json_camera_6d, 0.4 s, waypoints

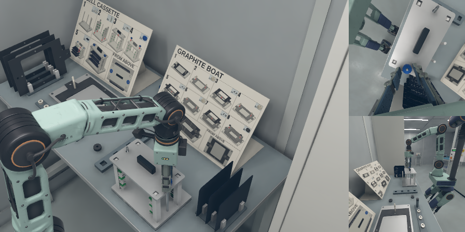R -20 182 1163, -1 70 71, 9 -71 70, 39. Base. Camera 1135, 1 -71 -70
{"arm": {"position": [-0.020, 0.182, 1.163], "rotation": [-0.996, -0.071, 0.057, 0.091, -0.706, 0.702], "gripper": 0.039}, "base": [0.000, 0.000, 0.000]}

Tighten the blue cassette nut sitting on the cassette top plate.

{"arm": {"position": [-0.020, 0.182, 1.163], "rotation": [-0.905, 0.292, -0.310, -0.426, -0.652, 0.628], "gripper": 0.000}, "base": [0.000, 0.000, 0.000]}
